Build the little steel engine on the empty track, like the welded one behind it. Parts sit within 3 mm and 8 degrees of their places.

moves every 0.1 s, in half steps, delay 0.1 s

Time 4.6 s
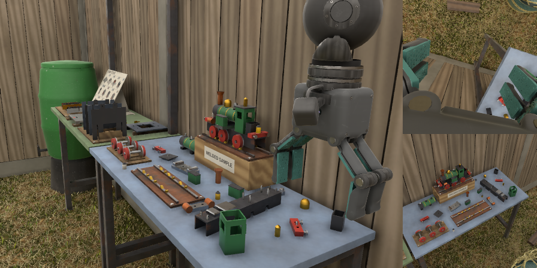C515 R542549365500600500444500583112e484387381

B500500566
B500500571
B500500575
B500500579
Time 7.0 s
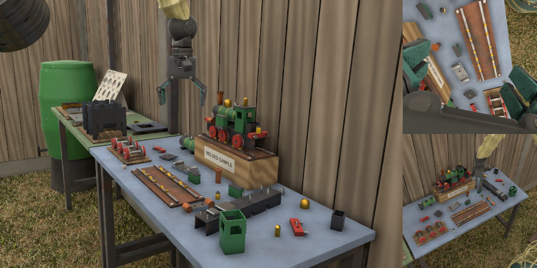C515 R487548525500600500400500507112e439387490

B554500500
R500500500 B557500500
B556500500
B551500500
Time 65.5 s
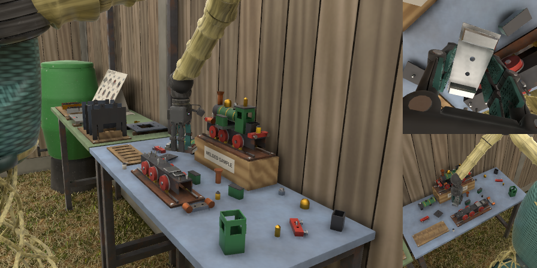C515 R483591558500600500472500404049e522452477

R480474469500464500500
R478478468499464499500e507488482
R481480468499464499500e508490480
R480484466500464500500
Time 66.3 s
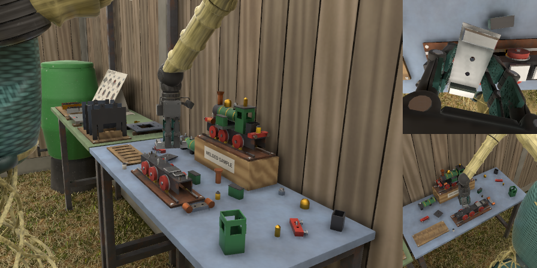C515 R474585544501600500528500404049e524445470

R477496463499466501500
R477506463499472501500
R478516468500482500500
R486522478500490500500
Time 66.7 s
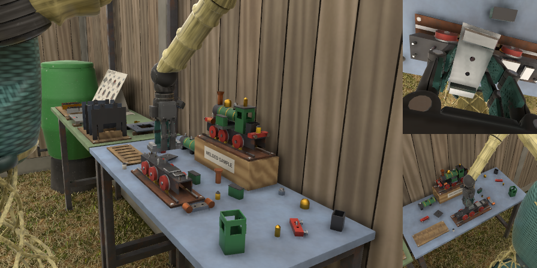C515 R470586536500600500549500413049e524446469

R493520490e501518507
R499510499
hold
hold
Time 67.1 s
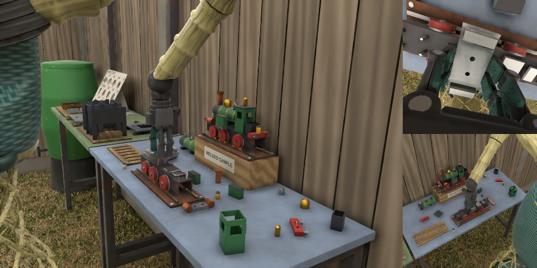C515 R468590534500600500551500414049e525448470

hold
R499498501
R499502501
R499506501
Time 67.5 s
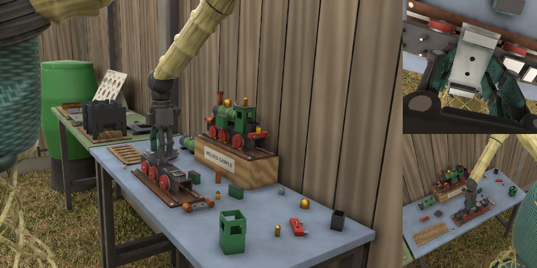C515 R468590534500600500551500414049e525448470

R500506500
R499506499
R499506499
R500506500
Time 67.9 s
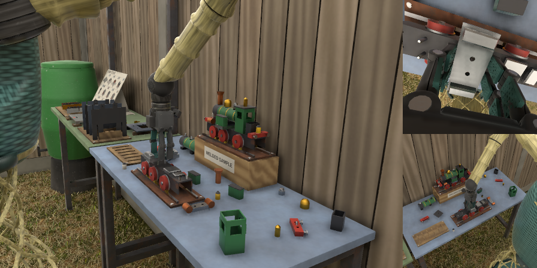C515 R468593534500600500551500414049e525450471

R500506500
R500504500
R499504499
R499506499
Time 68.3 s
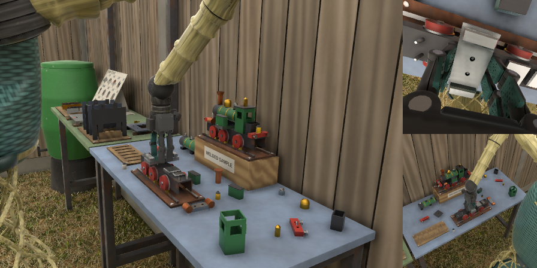C515 R468595534500600500551500414049e524451472

R500506500e500514503
R500506500
R500506500
R499504499
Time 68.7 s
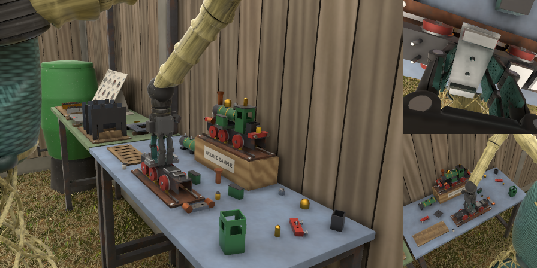C515 R468597534500600500551500414049e525453473

hold
hold
hold
R500496500
hold
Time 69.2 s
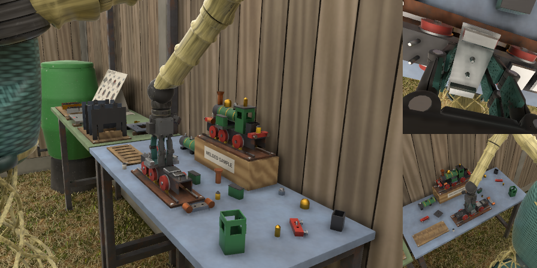C515 R468598534500600500551500414049e525453473

hold
hold
R500500500500500500510
hold
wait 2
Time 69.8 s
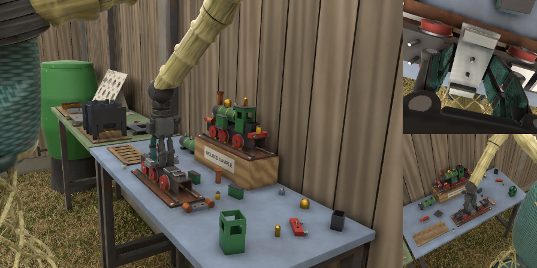C515 R468598534500600500551500414060e525453473

hold
hold
R497488500
R499476501
R500458500
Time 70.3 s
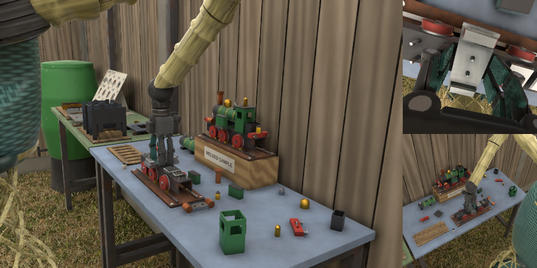C515 R468595534500600500551500414060e525451472

R500446497e501462476
R506452489e507470470
R517466474e512476462
R532480453e519480446
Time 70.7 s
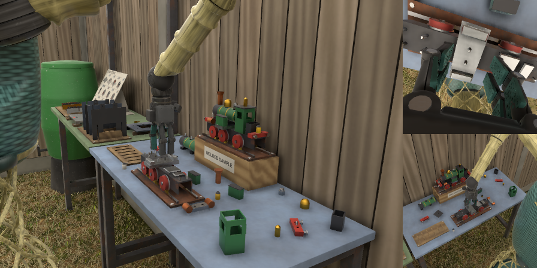C515 R470586532500600500551500414060e526444466

R545490435499500499491e529484428
R554494422e532488416
R559498415500502500488e532490408
R557502413e530492404
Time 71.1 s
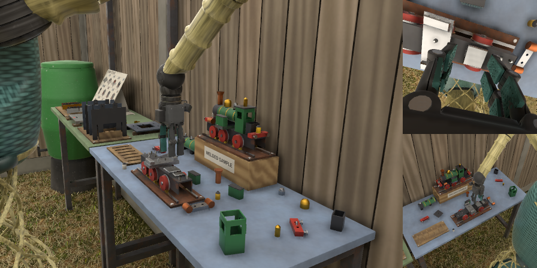C515 R481584515500600500550500414041e532442448

R557508413500502500500e526498405
R557516416499504499500e525506409
R556528417e523514414
R549546427e519526438
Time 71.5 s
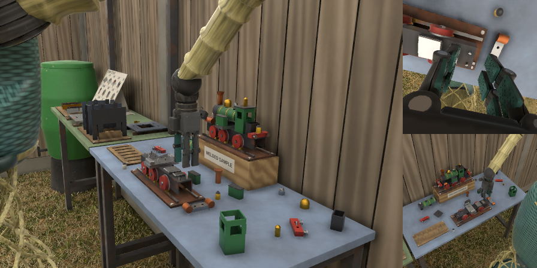C515 R493588497500600501549500413042e538443427

R540560439499502499500e518538456
R529568459e517546480
R517568477
R507552490500500500500
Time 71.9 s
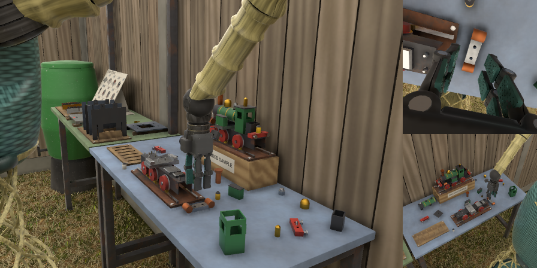C515 R500602487500600500548500412042e542452422

R500532497
R499514499
hold
hold
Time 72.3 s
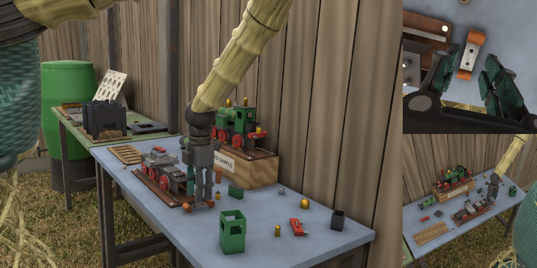C515 R500606486500600500548500412042e542455423

hold
hold
R500498503
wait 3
R499508501
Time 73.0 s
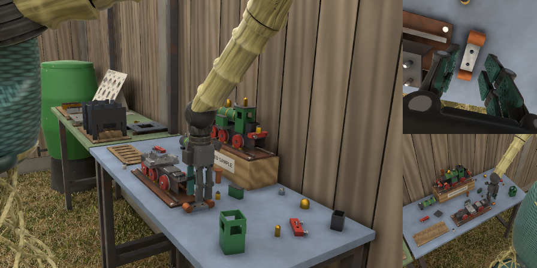C515 R500606487500600500548500412042e542455423

R499518501
R499530501e504528510
R500536500e506532508
R499532499e504528510
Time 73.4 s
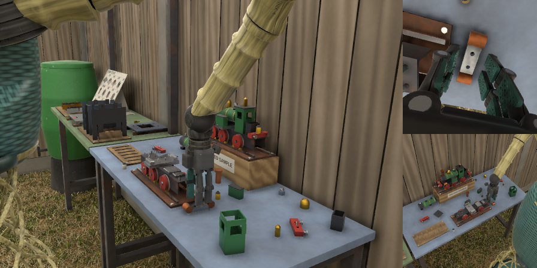C515 R500611487500600500548500412042e543460426

R500520500e501520507
hold
R497502500
R497498500500500500471
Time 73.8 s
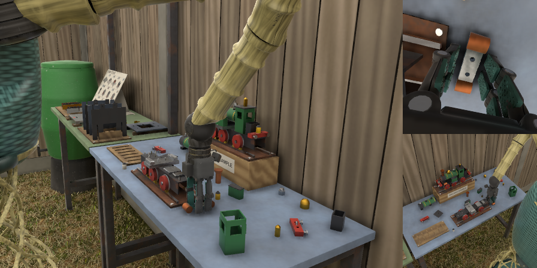C515 R500615487500600500548500412042e543463427

R500500500
hold
hold
hold
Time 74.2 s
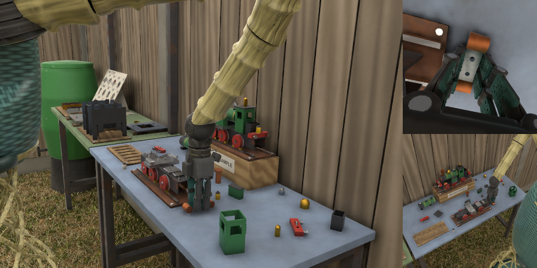C515 R500615487500600500548500412023e543462427

hold
R500488500
R499474501
R497450503
R494428506e491446477
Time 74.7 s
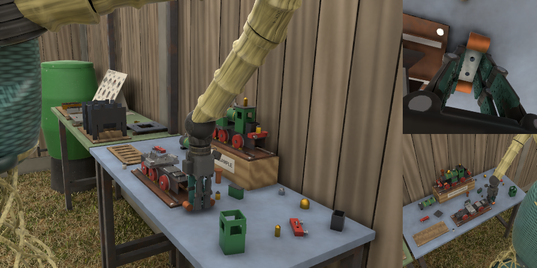C515 R501613487500600500548500412023e543460426

R487410516e487438479
R480406528e482436496
R469414546500498500500e479442519
R460428561e479454538
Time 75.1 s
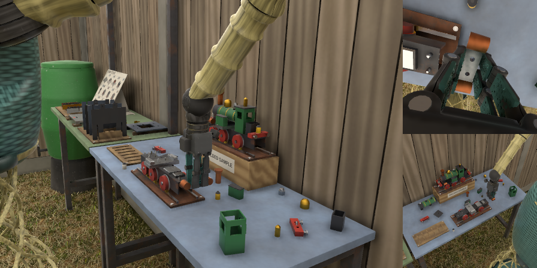C515 R497593491500600500548500412023e539445424

R450448574e478468565
R447466583500498500500e477482584
R444484585e475496594
R443496587e474504595
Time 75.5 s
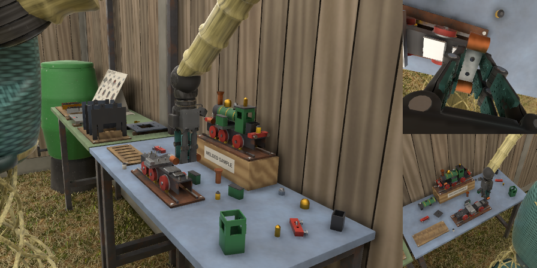C515 R487583508501600500549500413023e534440441

R443502587501498501500e471512595
R443504587e468512592
R443506587e466520592
R443508587e465522587
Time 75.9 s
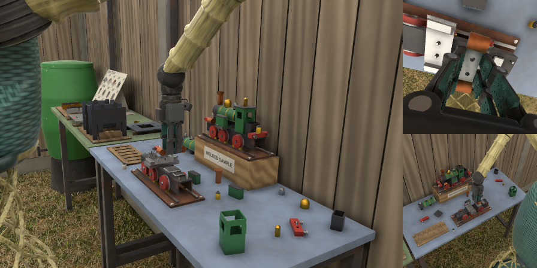C515 R475584526500600500550500414023e527443462

R443508587500498500500e463522584
R444510583e461524580
R451512573e464524568
R461514560e471520553
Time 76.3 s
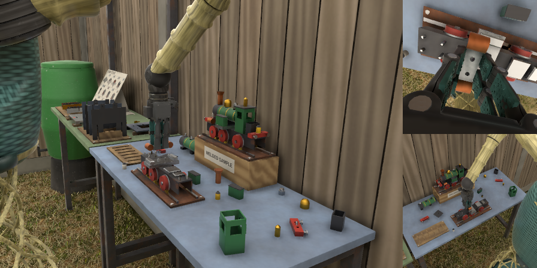C515 R463586545501600499551499414023e519448479

R475516537
R489514517
R499510504
hold
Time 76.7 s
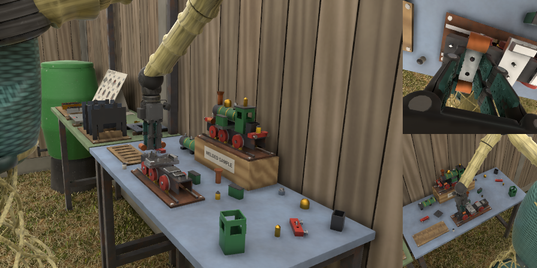C515 R458590552501600500551499414023e516451485

hold
hold
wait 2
R500498497
hold
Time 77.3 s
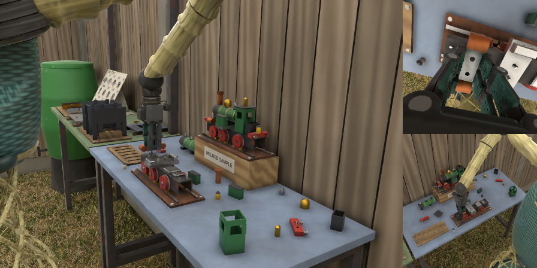C515 R458590552501600500551499414023e516451485

hold
hold
R499500501
R499504501501500499500
R499506499
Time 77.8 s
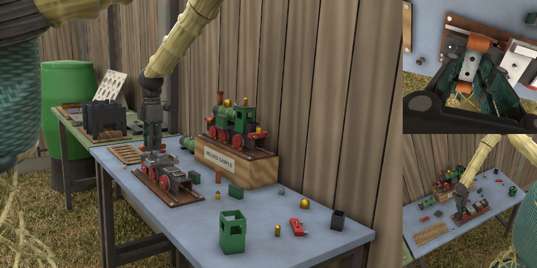C515 R458591552501600500551500414023e515451485

R499506499
R500508500
R500508500
R500508500
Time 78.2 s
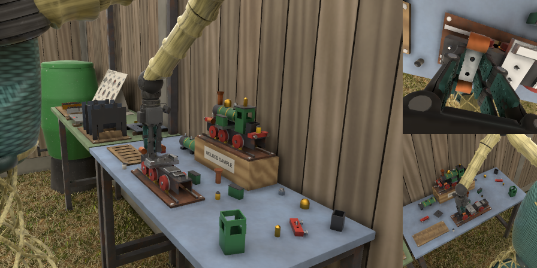C515 R458593552501600500551500414023e515452486

R500508500
R500508500
R500508500e503510500
R500508500
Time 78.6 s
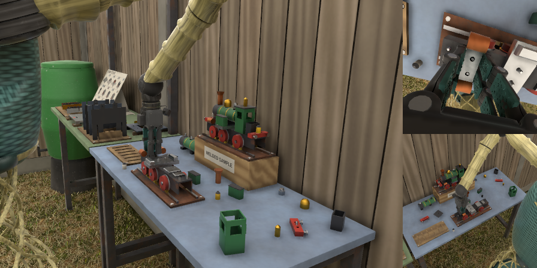C515 R458595552501600500551500414023e515454487

R500508500
R500508500
R500508500
R500506500
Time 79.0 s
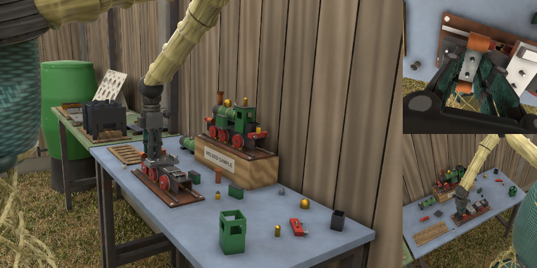C515 R458597552501600500551500414023e515456487

hold
hold
R500502500500500500512
hold
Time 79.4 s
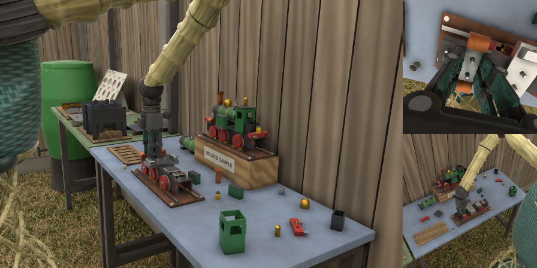C515 R458598552501600500551500414023e515456487

hold
hold
hold
hold
R499488501
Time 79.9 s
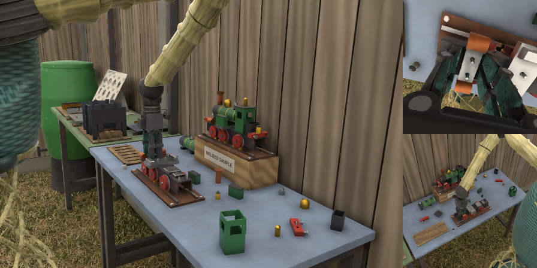C515 R458598552501600500551500414036e515456488

R499476501
R499462504e503478489
R497454514500498500506e501478490
R499462541e492488506
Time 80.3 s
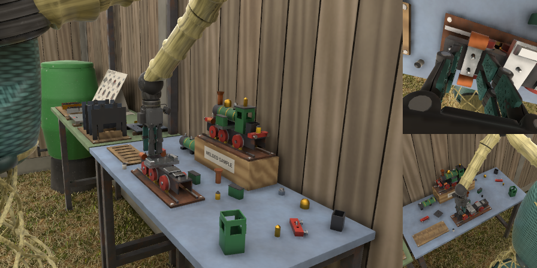C515 R458591553501600500551500414036e515452486

R498480568500500500520e483506523
R497496589e476526538
R494506600500498500517e469536548
R495514602500496500500e467544551
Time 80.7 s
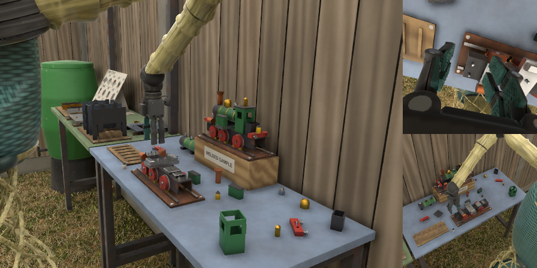C515 R458589571501600500552499415068e510456493

R495520602500496500520e464554554
R497522600e462554550
R497524603503498500500e457558553
R497526603503498500500e452558551
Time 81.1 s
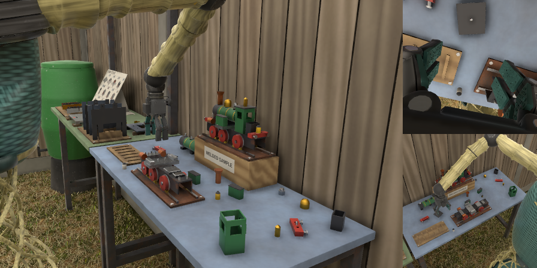C515 R457593593500600499554499416088e502469505

R495528602501498499500e447564551
R495532599501498499500
R495536596503498500500
R498540585503498500500
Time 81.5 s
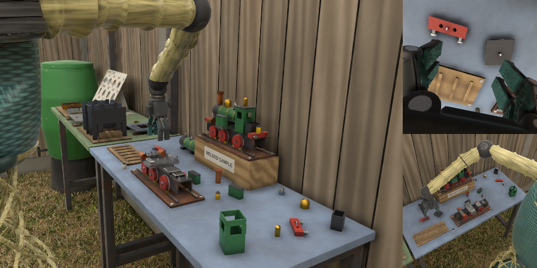C515 R456600615500600499555499417088e489483516

R499542566
R500536540
R499528518
R500514506
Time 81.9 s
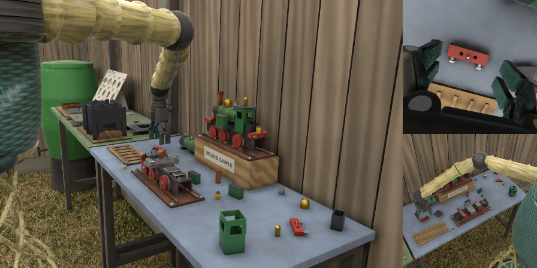C515 R456607625500600499556499417088e480494521

hold
hold
hold
R500506500
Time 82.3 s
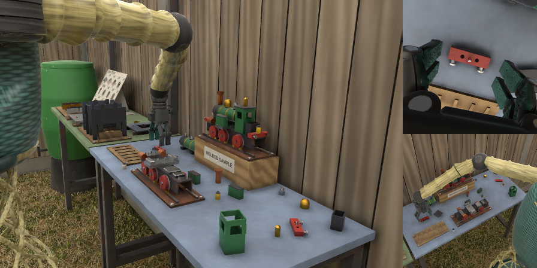C515 R456608625500600500556500417088e480494521

R500516500
R499528501
R499534501e493530499
R499528499
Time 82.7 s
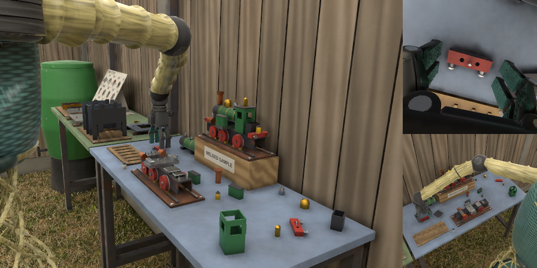C515 R456613625500600500556500417088e478499522

R499520499
hold
R500502500
R500500500500500500473
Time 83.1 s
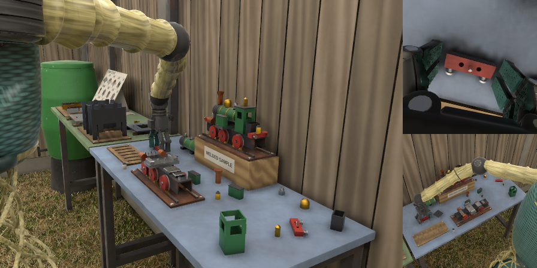C515 R456616625500600500556500417088e478501522

R500500500
hold
hold
hold
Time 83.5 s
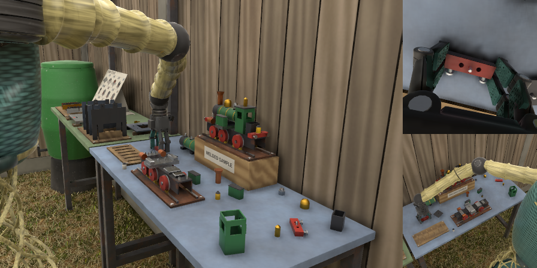C515 R456616625500600500556500417071e478501522

hold
R500488500
R500476497
R498462484500506500500
R498454470500512500500
R500456460500522500500e542450480
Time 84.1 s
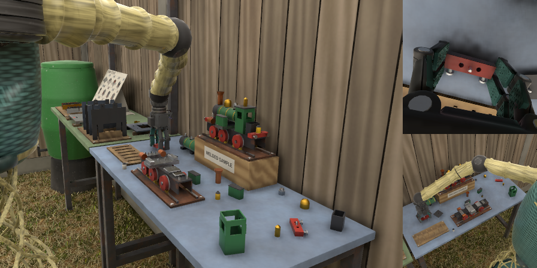C515 R455611623501600500553500415071e482493520

R500466455499530501500e541452476
R498474453499534501500
R498476456499536501500
R497482458499536501500
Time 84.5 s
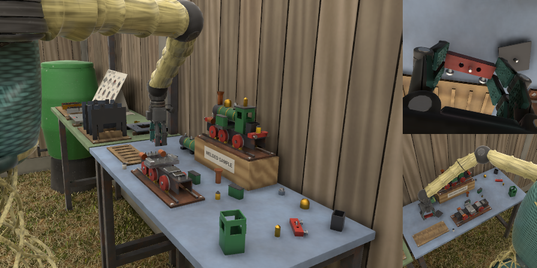C515 R455604614500600501533500406071e489482516

R498482459500536500500
R500484458499536499500e520464483
R498484456497536500500
R497484458499536501500
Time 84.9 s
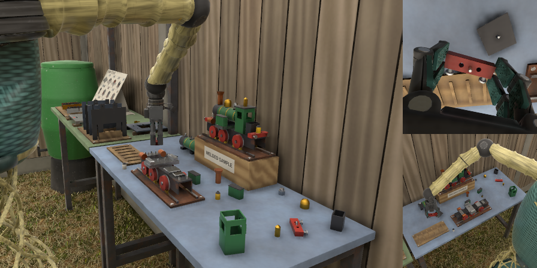C515 R455600604501600500506500400071e494474512

R497486458500536500500
R500486458500536500500
R498486456499536501500
R498488456497536500500e510464484
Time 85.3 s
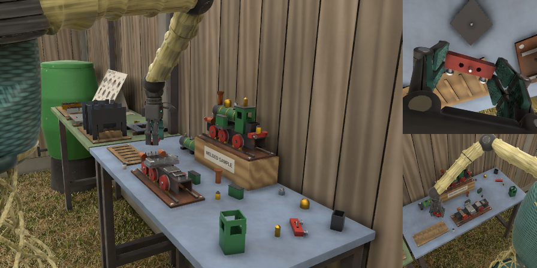C515 R455597595500600501478501402071e496464509

R498488456499536499500e508466486
R497488458500536500500
R498488456500536500500
R498488456499536501500
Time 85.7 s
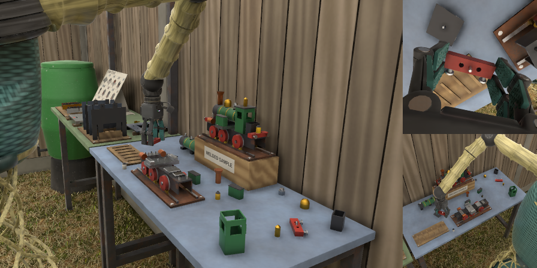C515 R454595585501600500452501412071e497456506

R498488456497536500500
R498488456499536499500e500466489
R498488456500536500500e497464489
R497490452500536500500e500464486
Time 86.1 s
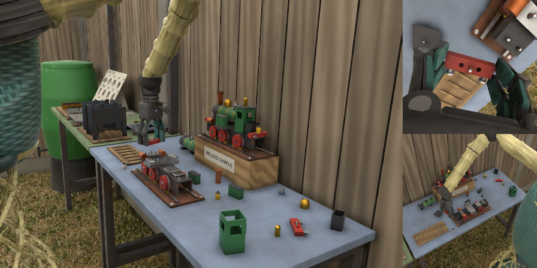C515 R454593576501600500430501429071e497448504

R497488446500534500500e497462486
R497492443499526501500e496462487
R497494446499518501500e498470487
R498502462499510499500
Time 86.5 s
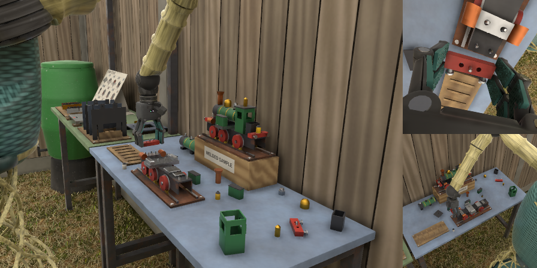C515 R453591565500600500417500445071e496442501

R500510480
R499508493
hold
hold
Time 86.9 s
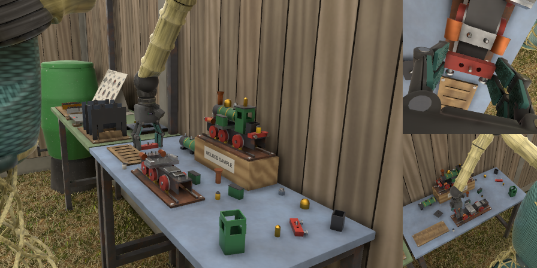C515 R453593560501600500414500449071e495439501

hold
R500504500501500501500
R500508500
R501508499501502501500
